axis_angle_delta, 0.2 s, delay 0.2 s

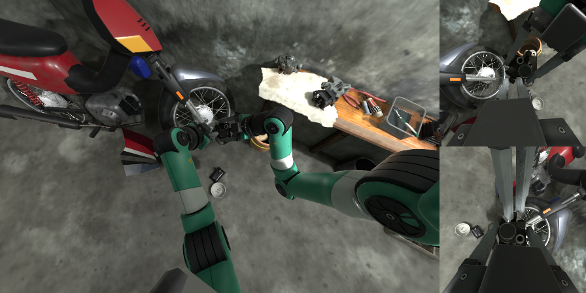R 361 -285 53, 66 8 -74, 56 -72 42, 61. L 382 -254 76, -3 -63 -78, -96 22 -14, 17. Base. Camera 228 -48 578, 19 -31 -93, -86 -51 0

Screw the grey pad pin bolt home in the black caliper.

right position: 0.0 0.0 0.2; rotation: -0.68 -0.69 0.25 0.1; gripper: 5.1
left position: 0.1 0.1 0.3; rotation: 0.79 0.47 0.38 6.5
base: 0.0 0.0 0.0
